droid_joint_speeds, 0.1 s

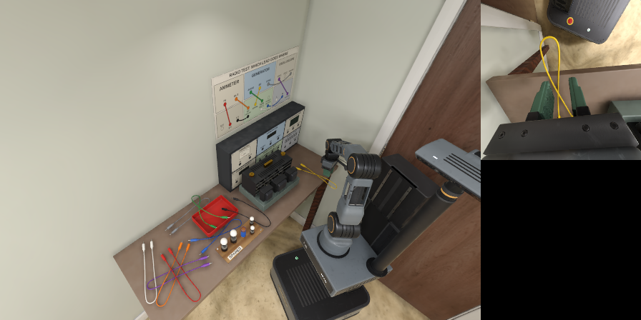R joints 112 6 116 -5 63 -51, -85 -328 83, -4 11 -99, 85 52 2, 28. Torso joints 365. Base. Camera 688 397 1039, -23 -69 -68, -95 31 1

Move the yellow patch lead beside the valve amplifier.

[0.43, 0.18, 0.20, 0.26, -0.60, -0.49, 0.71, 0.000, 0.000, 0.000, 0.00]
